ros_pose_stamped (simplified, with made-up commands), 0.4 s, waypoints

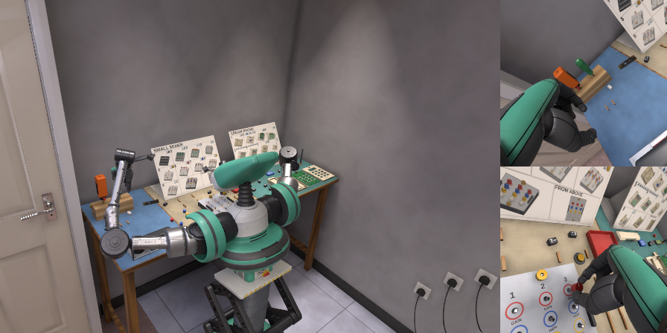R 504 -201 82, 0 2 -100, 74 -67 -2, 5, tips 15 32 124, 16 58 126, 6 45 63, -10 42 56, -22 42 51. L 472 329 291, 0 0 -100, -99 17 0, 18, tips 15 -24 125, 15 -70 125, 7 -43 74, -10 -40 66, -21 -39 60. Base. Camera -785 764 1065, 66 -60 -45, -63 -77 8
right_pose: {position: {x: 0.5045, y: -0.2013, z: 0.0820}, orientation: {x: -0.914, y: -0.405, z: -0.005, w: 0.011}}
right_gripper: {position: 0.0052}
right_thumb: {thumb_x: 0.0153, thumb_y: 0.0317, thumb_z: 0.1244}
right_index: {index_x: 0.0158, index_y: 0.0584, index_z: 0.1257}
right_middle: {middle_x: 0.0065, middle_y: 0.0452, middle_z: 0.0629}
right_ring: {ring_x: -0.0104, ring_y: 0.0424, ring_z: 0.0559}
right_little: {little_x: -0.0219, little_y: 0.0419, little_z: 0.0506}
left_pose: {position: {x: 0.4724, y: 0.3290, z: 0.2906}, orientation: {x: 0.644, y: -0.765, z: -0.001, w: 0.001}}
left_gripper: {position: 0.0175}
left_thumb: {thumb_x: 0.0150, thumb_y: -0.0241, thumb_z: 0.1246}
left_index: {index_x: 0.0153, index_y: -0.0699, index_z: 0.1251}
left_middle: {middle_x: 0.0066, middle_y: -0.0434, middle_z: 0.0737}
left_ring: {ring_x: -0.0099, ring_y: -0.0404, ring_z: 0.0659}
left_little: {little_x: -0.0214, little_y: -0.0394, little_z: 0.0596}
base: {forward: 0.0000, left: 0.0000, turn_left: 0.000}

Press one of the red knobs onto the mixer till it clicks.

right_pose: {position: {x: 0.5056, y: -0.2044, z: 0.0807}, orientation: {x: -0.904, y: -0.424, z: 0.004, w: 0.055}}
right_gripper: {position: 0.0000}
right_thumb: {thumb_x: 0.0161, thumb_y: 0.0406, thumb_z: 0.1222}
right_index: {index_x: 0.0171, index_y: 0.0502, index_z: 0.1232}
right_ring: {ring_x: -0.0097, ring_y: 0.0418, ring_z: 0.0564}
right_little: {little_x: -0.0211, little_y: 0.0411, little_z: 0.0510}
left_pose: {position: {x: 0.4726, y: 0.3284, z: 0.2906}, orientation: {x: 0.642, y: -0.767, z: -0.004, w: 0.000}}
left_gripper: {position: 0.0176}
left_thumb: {thumb_x: 0.0149, thumb_y: -0.0242, thumb_z: 0.1246}
left_index: {index_x: 0.0151, index_y: -0.0697, index_z: 0.1250}
left_middle: {middle_x: 0.0065, middle_y: -0.0435, middle_z: 0.0739}
left_ring: {ring_x: -0.0099, ring_y: -0.0406, ring_z: 0.0657}
left_little: {little_x: -0.0212, little_y: -0.0394, little_z: 0.0596}
base: {forward: -0.0002, left: 0.0003, turn_left: 0.001}
